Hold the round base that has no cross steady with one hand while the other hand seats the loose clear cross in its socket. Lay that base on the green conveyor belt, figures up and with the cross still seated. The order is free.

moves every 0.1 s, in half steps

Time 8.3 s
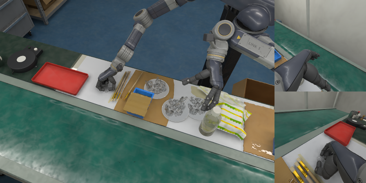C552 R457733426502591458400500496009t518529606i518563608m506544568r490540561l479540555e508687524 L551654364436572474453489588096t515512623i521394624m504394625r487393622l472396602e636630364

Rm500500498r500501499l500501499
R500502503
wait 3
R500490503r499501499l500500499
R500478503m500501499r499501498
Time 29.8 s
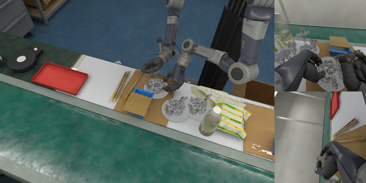C552 R517700433502460408406530484009t518529607i518561608m506544567r490542559l478540553e555671544 L535723429440580495491500600022t515472624i521435625m504434625r487441622l472438609e610665401

R504500499503500503500
R507500496506500503500
R508496494509502506500
R510492490513504510500
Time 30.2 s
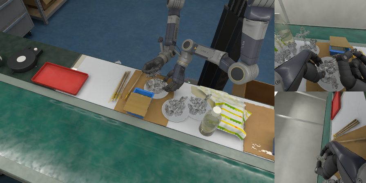C552 R519700432503465406405528487009t518529607i518561608m506544567r490542559l478540553e556671544 L535723429440580495491500600022t515472624i521435625m504434625r487441622l472438609e610665401

R514492486519504512500
R517490483521502515500
R518490481521502515500
R518492481521504515500
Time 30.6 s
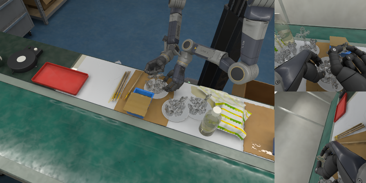C552 R521699428504479402402520492009t518529607i518561608m506544567r490542559l478540553e558671545 L535723429440580495491500600022t515472624i521435625m504434625r487441622l472438609e610665401

R517494483520504517500
R515496484517502514500
R511498488513500510500
R508498494509500506500
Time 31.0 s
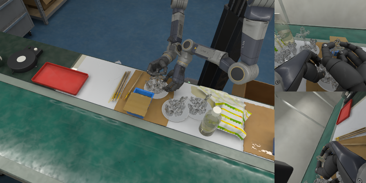C552 R524698424503493400401511496009t517529607i518561608m506544567r490542559l478540553e561672544 L535723429440580495491500600022t515472624i521435625m504434625r487441622l472438609e610665401

R504500499
hold
hold
hold
R501498501
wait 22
Lm500503499r501502499
hold
Lt499491498i500506499
Lt498493498i500505499m500502499r501501500
Lt498492498
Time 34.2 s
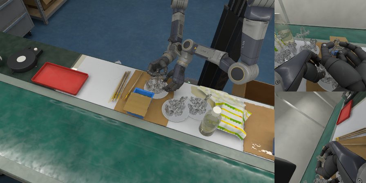C552 R525698424503494400401511496009t517529607i518561608m506544567r490542559l478540553e561672544 L535723428440580495491500600023t515473624i521435626m504434625r488441621l472438609e610665401

hold
R501500501 L501500501t499491498i499506499
R503504500 Lt499489497m500503499
R503506500 Li499507498
R503508500
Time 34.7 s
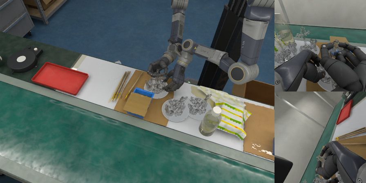C552 R525700424503494400401511496009t517529607i518561608m506544567r490542559l478540553e562672544 L535723429440580495491500600022t515472624i521436626m504435624r488441621l472438609e610665401

R503506500 Li500507498
R503502500t500502498i501496498l500500501
R501502501t500503498 Lt499491498i500505499m501502500
Rt500504498i501495498m500500499r500501499l500501499 Lt499492498
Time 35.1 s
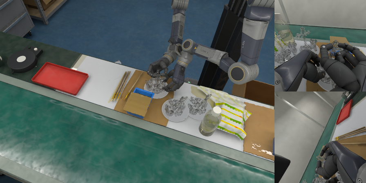C552 R525700424503494400401510496008t518530607i518562609m506544566r490542559l478541554e562672543 L535723429440580495491500600022t515472624i521435626m504435625r488441621l472438609e610665401

Rt500504497i501494497m500500498r500501498 Lt499491498
Rt500504497m500500497l500501498 Lt499490498i499507498m500502499
Rt500505497i501493497m500501498r500501498 Lt499489497m500503499r500501500
Rm500501498l500500499
hold
Lt500489497
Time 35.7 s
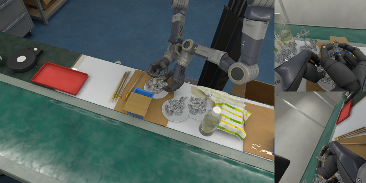C552 R525700424503494400401510496009t518530607i518562609m506545563r490543557l478541552e562672543 L535723429440580495491500600022t515472624i521436626m504435625r488441621l472438609e610665401

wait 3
L501500501500500500500
hold
Rl500500499 Lt500488497
Rt500502499i501497499 Lt500485496i500509497
Rt500499500i500501500l500500501
Rt500498500i500502500l500500501 Lt500483495i499510497m500505498l500502500
Rt499497500i499503500
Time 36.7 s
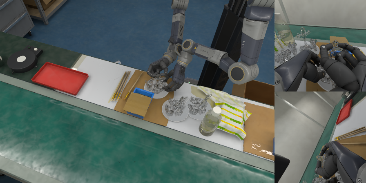C552 R525700424503494400401511496011t518529607i518563609m506545563r490543556l477541552e562672543 L535723429440580495491500600021t515472624i521436626m504435625r488441621l472439609e610665401

Rt499496500i499505500
Rt499491501i498511499m500499504r500499502l501499502
Rt499490501i498516499m500498507r500497504l501499503
Rt499493500i498515498m500498508r500499503l501498505
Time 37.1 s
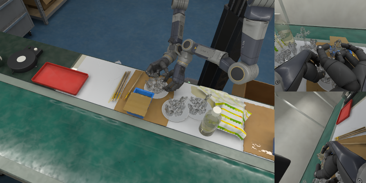C552 R525700424503494400401510496026t516519608i517576608m506543568r490541559l478540554e562672543 L535723429440580495491500600021t515472624i521436626m504435625r488441621l472440609e610665401

Rt499497499i498510498m500500506r500497504l500500503
Ri499501500m500501504r500498504l500500503
Rt500500499i500496501
Ri500495501m500500502r500500502
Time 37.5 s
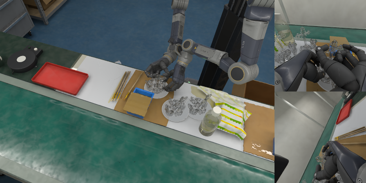C552 R525700424503494400401511496030t516517607i516579607m506544573r490539564l478540558e562672543 L535723429440580495491500600021t515472624i521436626m504435625r488441621l472440609e610665401

Rr500500502l501500501 L500500500
Ri500498500
R499498510r500501501l500500501 Lt501484496m500504499
R496496524r500501501l500499501
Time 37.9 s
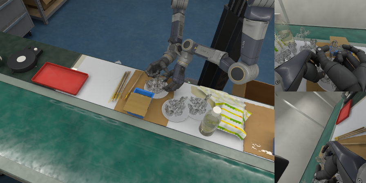C552 R525700425503494400401511496028t516517606i516577607m506544574r490540565l479540559e561672544 L535723429440580495491500600021t515472624i521436626m504435625r488441622l472440609e610665401

R484488537
R470482546e470484543
R451474548 L501498501497500503500
R437468542 L503492503493500507500
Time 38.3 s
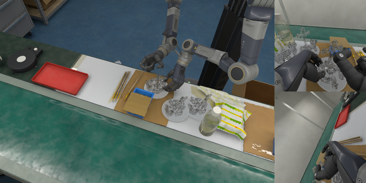C552 R516696435503494400401511496028t516517606i516577607m506544574r490540566l479539559e555668553 L535722429439579493491502600021t515472624i521436626m504435625r488441622l472440609e610665401

R430466535 L504484504492500509500
R431466528 L504478507494500506500
R441470521 L507472510
R454476514 L509470511500500503500
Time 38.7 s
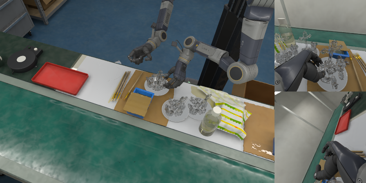C552 R502689440503494400401511496028t516517606i516577607m506544574r490540566l479539559e548664559 L536717430437577491491505600021t515472624i521436626m504435625r488441622l472440609e609665401

R473486508 L506474508
R492494503 L506480506
L504488504
hold
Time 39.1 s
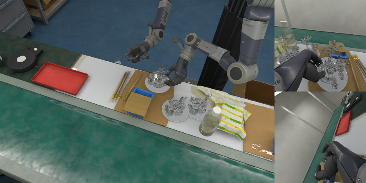C552 R499688441503494400401511496028t516517606i516577607m506544574r490540566l479539559e546663560 L537714431436576491491504600021t515472624i521436626m504435625r488441622l472440609e609665401

L501498501
L501498501
hold
L500480500501500499500
L499458499503500494500
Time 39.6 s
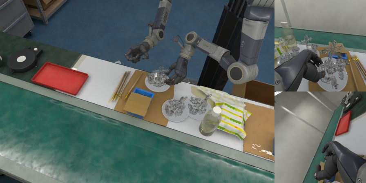C552 R499688441503494400401511496028t516517606i516577607m506544574r490540566l479539559e546663560 L537711431437577491491504600021t515472624i521436626m504435625r488441622l472440609e609665401

L497448497504500493500
L497448494504500493500
L496450487504498496500
L493452482501496499500
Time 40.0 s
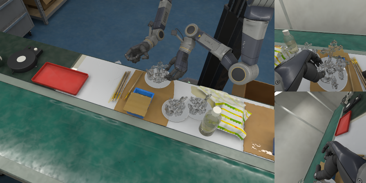C552 R499688441503494400401511496028t516517606i516577607m506544574r490540566l479539559e546663560 L536701430441580493491501600021t515472624i521436626m504435625r488441622l472440609e610665400

L488454475499496501500e514504508
L484456468499496501500e521508515
L482462458499492501500e514506511
L479468452499492501500
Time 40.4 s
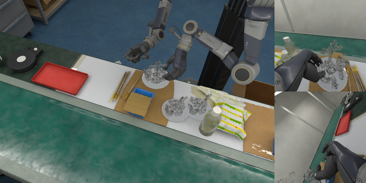C552 R499688441503494400401511496028t516517606i516577607m506544574r490540566l479539559e546663560 L532691421441580490486502599021t515472624i521436626m504435625r488441622l472440609e613666402

L475478448499492501500
L474488444499490501500
L471494438499490501500
L471496433499490501500t502484495i500511497m501505498r500501499
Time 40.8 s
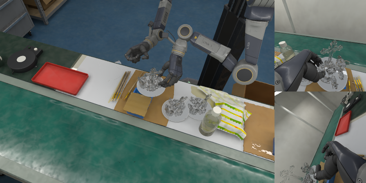C552 R499688441503494400401511496028t516517606i516577607m506544574r490540566l479539559e546663560 L525689407442580485479503598021t515472624i521436626m504435625r488441622l472440609e613666402

L469498431499488501500
L466498428497488503500
L465498427497488503500e476490482
L465498427499488501500r500499500e468484475
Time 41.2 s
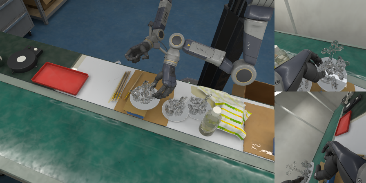C552 R499688441503494400401511496028t516517606i516577607m506544574r490540566l479539559e546663560 L517689391443580479470504595021t515472624i522436626m504435625r488441621l472440609e609665400

L465498427499488501500e466484475
L466502428499488501500e467482477
L468512430499488501500e468482478
L469524434499488501500e469484484
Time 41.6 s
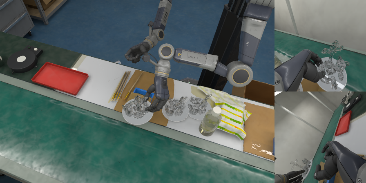C552 R499688441503494400401511496028t516517606i516577607m506544574r490540566l479539559e546663560 L509691376445579474462504592021t515471624i522436626m504434625r488440621l472440609e602661395

L471538438499490501500e470486488
L472546440499490501500e469486492
L475550445499490501500e466486495
L478550451499492501500e465486496
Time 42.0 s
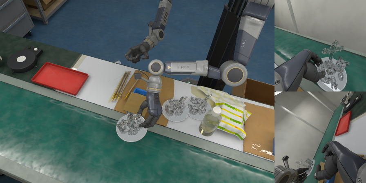C552 R499688441503494400401511496028t516517606i516577607m506544574r490540566l479539559e546663560 L502702361447579469454505589021t515471624i522436626m504434625r488440621l472440609e594658393

L481550459499494501500
L484550465499494501500
L488550472
L491548478500496500500
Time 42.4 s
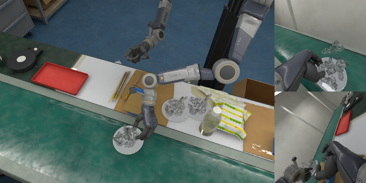C552 R499688441503494400401511496028t516517606i516577607m506544574r490540566l479539559e546663560 L498714353448579466451505587021t515471624i522436626m504434625r488440621l472440609e587656394

L494544486
L498536493503498500500
L501526499
L501520501
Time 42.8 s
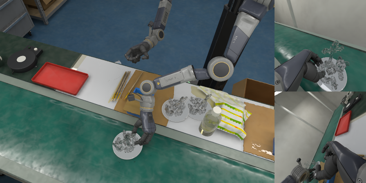C552 R499688441503494400401511496028t516517606i516577607m506544574r490540566l479539559e546663560 L497722352449579467450504586021t515471624i522436626m504434625r488440621l472440609e582655397

L503514503t503484496
L503508503
L503504500501500499500
hold
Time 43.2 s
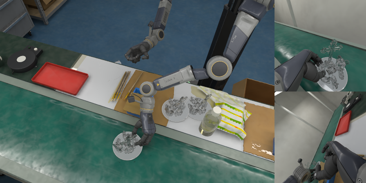C552 R499688441503494400401511496028t516517606i516577607m506544574r490540566l479539559e546663560 L497724352449580467450503586021t516471624i522436626m505435625r488440621l472440609e581655398

hold
L501500501t501486496i499510497m500504499
Lt500494499i499504499m500502500
Lt500501500i500499500m500499500
Lt500502500i500498500m500498500r500498500l500498500
Lt500503500i500498500m500497500r500496500l500496500
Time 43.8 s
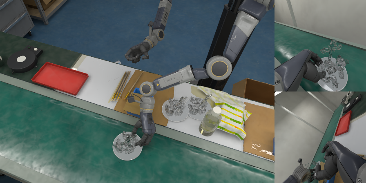C552 R499688441503494400401511496028t516517606i516577607m506544574r490540566l479539559e546663560 L497724352449580467449503586025t516473625i522433626m504433625r488439621l472439609e581655398

Lt500504500i500497500m500496500r500495500l500495500
Lt499507500i500491499m500493500r500488500l499487500
Li500493499m500495500r500490501l500489500
Lr500493501l500491500
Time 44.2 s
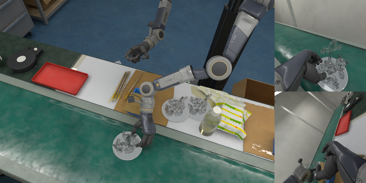C552 R499688441503494400401511496028t516517606i516577607m506544574r490540566l479539559e546663560 L497724352449580467449503586037t516478624i521426625m504426625r488428621l472426609e580655398

Lt499504500i499500500r500497500l501496500
Li500501500
Lt498504500r500499500
hold
Lt498504500
hold
L507488504
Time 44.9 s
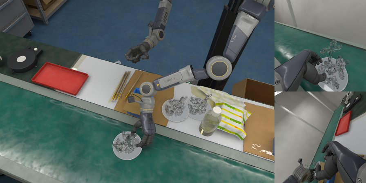C552 R499688441503494400401511496028t516517606i516577607m506544574r490540566l479539559e546663560 L497724352449580467449503586039t515480624i521426625m504426625r488425622l473424609e581655398

L513474510
L519456512t500501500e535504481
L524442515t501498500
L530428518
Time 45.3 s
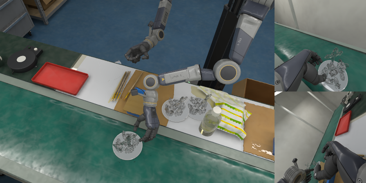C552 R499688441503494400401511496028t516517606i516577607m506544574r490540566l479539559e546663560 L502713355449580467450503586040t515482624i521426625m504426625r488425622l473424609e588656394

L533416521
L531412519e539504488
L529414516e529498487
L524428515e520498491
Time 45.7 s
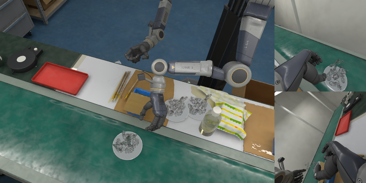C552 R499688441503494400401511496028t516517606i516577607m506544574r490540566l479539559e546663560 L508695359449580467450503586039t515481624i521426625m504426625r488425622l473424609e597658392

L519444512e511498494
L511466508e504498496
hold
hold
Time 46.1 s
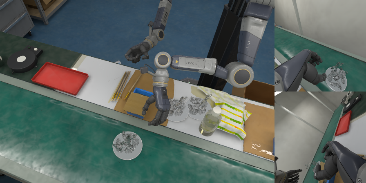C552 R499688441503494400401511496028t516517606i516577607m506544574r490540566l479539559e546663560 L510689360449580467450503586039t515481624i521426625m504426625r488425622l473424609e599658391

hold
hold
hold
hold
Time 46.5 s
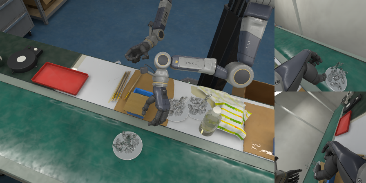C552 R499688441503494400401511496028t516517606i516577607m506544574r490540566l479539559e546663560 L510689360449580467450503586039t515481624i521426625m504426625r488425622l473424609e599658391

hold
hold
hold
hold
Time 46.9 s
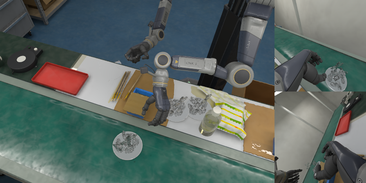C552 R499688441503494400401511496028t516517606i516577607m506544574r490540566l479539559e546663560 L510689360449580467450503586039t515481624i521426625m504426625r488425622l473424609e599658391

done
